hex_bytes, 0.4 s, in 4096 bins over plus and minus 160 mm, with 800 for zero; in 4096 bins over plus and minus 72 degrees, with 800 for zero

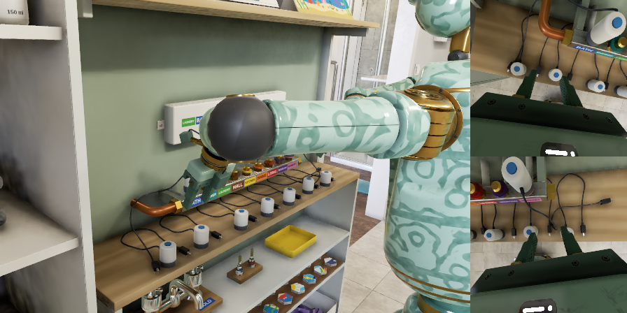R 326 378 1323, -37 90 22, 51 0 86, 47. L -72 378 856, -32 91 28, 66 0 75, 47. Base. Camera 515, 1 30 96, 100 -5 0

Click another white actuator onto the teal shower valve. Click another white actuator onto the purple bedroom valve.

5D7A1493B87780170791A67048895C800800800920800800800
